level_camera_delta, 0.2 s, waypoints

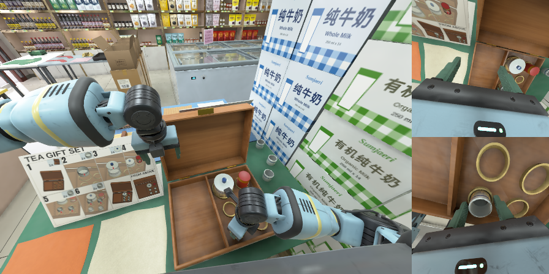R 121 590 149, -1 100 0, 70 1 71, 58. L -139 352 286, -5 98 17, 96 0 27, 85. Base. Head -6 42. Camera 630, 0 67 74, 100 0 0

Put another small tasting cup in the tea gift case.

R500470500500500500500 L500500500 B500500500 E497501
